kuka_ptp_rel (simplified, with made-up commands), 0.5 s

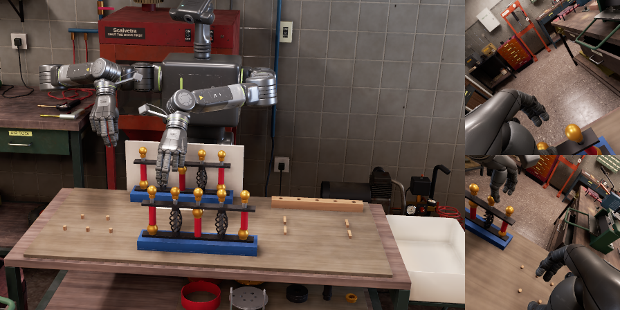R joints 99 60 -80 116 73 -77 60, 472 -221 1135, 1 14 -99, 100 0 1, 37, tips 15 20 124, 24 73 125, 6 73 125, -10 40 66, -21 39 59. L joints 100 4 -97 58 62 -61 65, 677 -28 1105, 18 -7 -98, -98 -2 -17, 38, tips 15 -20 124, 24 -73 125, 6 -73 126, -10 -42 64, -22 -40 57. Torso joints 344. Base. Camera 2193 250 1755, -93 -6 -35, -7 100 3

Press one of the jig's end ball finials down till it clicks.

R: PTP_REL {A1 0.04, A2 -0.13, A3 0.01, A4 0.00, A5 -0.02, A6 -0.10, A7 0.10}
R: GRIP(37.8)
L: PTP_REL {A1 -0.61, A2 -2.99, A3 0.55, A4 -2.48, A5 -1.01, A6 -0.01, A7 0.56}
L: GRIP(38.3)
L: SET_ring({ring_x 0.0, ring_y 0.2, ring_z 1.0})
